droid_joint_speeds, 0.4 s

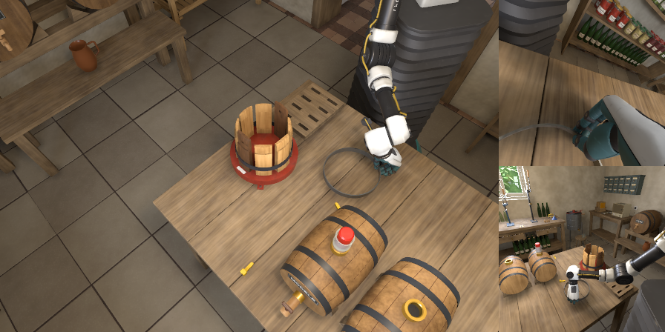R joints 22 14 66 40 -93 -100, 432 -283 781, 2 -16 -99, -8 98 -17, 0, tips 16 39 124, 22 51 126, 4 50 125, -12 47 122, -28 49 109. Torso joints 454. Base. Camera 1023 -812 1909, -52 5 -85, 17 98 -5

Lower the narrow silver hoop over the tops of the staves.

[-0.10, -0.22, 0.31, -0.64, -0.08, 0.15, 1.00, 0.000, 0.000, 0.000, 0.000, 0.000, 0.000, 0.000, 0.000, 0.000, 0.000, 0.000, 0.000, 0.000, 0.000, 0.000, 0.000, 0.000, 0.000, 0.000]
